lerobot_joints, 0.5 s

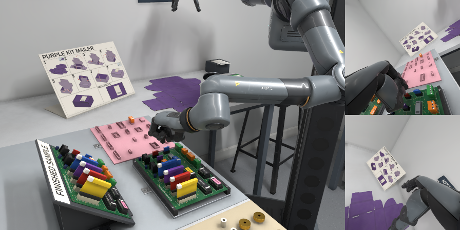R joints 49 74 -18 116 -110 93 -136, 507 -196 1239, 0 0 -100, 100 0 0, 96, tips 17 -13 122, 29 106 123, 6 107 125, -18 107 121. L joints -31 38 31 107 94 -52 -54, 397 514 928, 35 -14 -92, -87 30 -38, 0, tips 23 -44 81, 24 -48 124, 6 -44 75, -13 -40 67. Torso joints 755. Base. Camera 159 1225 1342, 26 -88 -41, -96 -28 0
{"right_j1.pos": 49.4, "right_j2.pos": 74.0, "right_j3.pos": -17.5, "right_j4.pos": 116.3, "right_j5.pos": -109.6, "right_j6.pos": 93.1, "right_j7.pos": -136.3, "right_grip.pos": 100, "right_thumb_x.pos": 16.8, "right_thumb_y.pos": -12.7, "right_thumb_z.pos": 121.9, "right_index_x.pos": 29.1, "right_index_y.pos": 106.0, "right_index_z.pos": 123.5, "right_middle_x.pos": 5.6, "right_middle_y.pos": 107.0, "right_middle_z.pos": 124.6, "right_ring_x.pos": -18.0, "right_ring_y.pos": 106.8, "right_ring_z.pos": 121.1, "left_j1.pos": -31.4, "left_j2.pos": 38.5, "left_j3.pos": 31.2, "left_j4.pos": 107.0, "left_j5.pos": 94.0, "left_j6.pos": -52.0, "left_j7.pos": -54.4, "left_grip.pos": 0, "left_thumb_x.pos": 23.3, "left_thumb_y.pos": -43.9, "left_thumb_z.pos": 80.7, "left_index_x.pos": 23.6, "left_index_y.pos": -48.3, "left_index_z.pos": 124.2, "left_middle_x.pos": 5.6, "left_middle_y.pos": -44.2, "left_middle_z.pos": 74.8, "left_ring_x.pos": -13.1, "left_ring_y.pos": -39.8, "left_ring_z.pos": 66.8, "t1.pos": 754.7, "forward.pos": 0.0, "left.pos": 0.0, "turn_left.pos": 0.0}

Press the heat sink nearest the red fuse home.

{"right_j1.pos": 49.3, "right_j2.pos": 74.0, "right_j3.pos": -17.5, "right_j4.pos": 116.2, "right_j5.pos": -109.6, "right_j6.pos": 93.0, "right_j7.pos": -136.4, "right_grip.pos": 100, "right_thumb_x.pos": 16.8, "right_thumb_y.pos": -12.7, "right_thumb_z.pos": 121.9, "right_index_x.pos": 29.1, "right_index_y.pos": 105.9, "right_index_z.pos": 123.5, "right_middle_x.pos": 5.6, "right_middle_y.pos": 107.0, "right_middle_z.pos": 124.6, "right_ring_x.pos": -18.0, "right_ring_y.pos": 106.8, "right_ring_z.pos": 121.1, "left_j1.pos": -29.3, "left_j2.pos": 16.5, "left_j3.pos": 24.3, "left_j4.pos": 119.7, "left_j5.pos": 30.7, "left_j6.pos": -38.1, "left_j7.pos": -3.7, "left_grip.pos": 0, "left_thumb_x.pos": 23.3, "left_thumb_y.pos": -44.1, "left_thumb_z.pos": 80.8, "left_index_x.pos": 23.6, "left_index_y.pos": -47.7, "left_index_z.pos": 124.3, "left_middle_x.pos": 5.6, "left_middle_y.pos": -44.2, "left_middle_z.pos": 74.7, "left_ring_x.pos": -13.0, "left_ring_y.pos": -39.8, "left_ring_z.pos": 66.7, "t1.pos": 754.4, "forward.pos": 0.0, "left.pos": 0.0, "turn_left.pos": 0.0}
